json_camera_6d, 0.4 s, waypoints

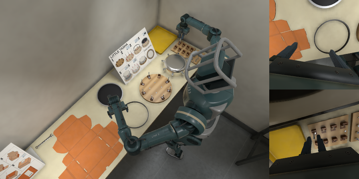R 429 -487 1703, 6 48 88, 74 57 -36, 20. L -109 171 1304, 7 49 87, 92 -36 13, 110. Base. Camera 1381, -6 -48 -88
{"right": {"position": [0.429, -0.487, 1.703], "rotation": [0.671, -0.671, 0.317, 0.739, 0.568, -0.363], "gripper": 0.020}, "left": {"position": [-0.109, 0.171, 1.304], "rotation": [-0.380, -0.794, 0.475, 0.923, -0.362, 0.133], "gripper": 0.110}, "base": [0.000, 0.000, 0.000]}

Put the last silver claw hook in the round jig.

{"right": {"position": [0.429, -0.478, 1.719], "rotation": [0.671, -0.671, 0.316, 0.739, 0.568, -0.363], "gripper": 0.020}, "left": {"position": [-0.109, 0.171, 1.304], "rotation": [-0.380, -0.794, 0.475, 0.923, -0.362, 0.133], "gripper": 0.110}, "base": [0.000, 0.000, 0.000]}
